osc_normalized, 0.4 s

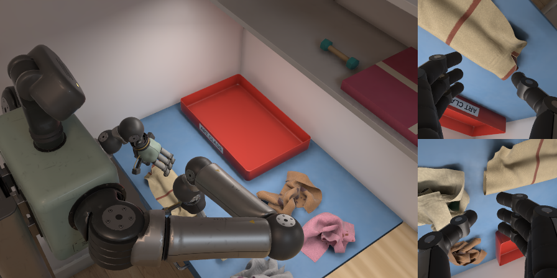R 394 -39 128, 29 29 -91, 4 95 31, 26, tips 0 -23 145, 23 20 147, 0 21 147, -23 21 147. L 402 197 93, 32 1 -95, -48 86 -15, 64, tips 0 42 145, 23 -40 147, 0 -40 146, -23 -40 147. Base. Camera -92 -763 1349, 41 55 -73, 81 -59 1

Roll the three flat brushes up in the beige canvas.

[0.126, -0.216, 0.027, 0.005, 0.080, 0.001, 0.58, 0.000, 0.000, 0.000, 0.000, 0.000, 0.000, 0.000, 0.000, 0.000, 0.000, 0.000, 0.000, 0.110, -0.117, 0.011, -0.095, 0.078, 0.227, -0.02, 0.000, 0.000, 0.000, 0.000, 0.000, 0.000, 0.000, 0.000, 0.000, 0.000, 0.000, 0.000, 0.000, 0.000, 0.000]
